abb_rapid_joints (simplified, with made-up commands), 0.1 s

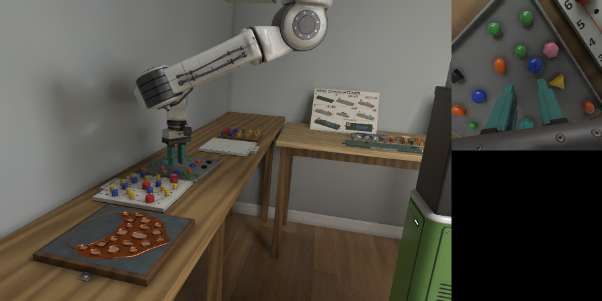R joints -21 65 100 87 -65 -80 -38, 734 -228 43, 0 0 -100, 53 84 0, 31. Torso joints 541. Base. Camera 279 904 431, 22 -94 -27, -97 -25 5
MoveAbsJ [-20.9,65.1,99.8,86.9,-65.3,-79.7,-38.0], v10, fine, tool0;
g_MoveTo 31.5;
Set_torso [541.1];
Set_base [0.0,0.0,0.0];

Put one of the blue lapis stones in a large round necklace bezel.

MoveAbsJ [-23.8,66.0,101.9,89.8,-65.7,-78.9,-28.5], v150, fine, tool0;
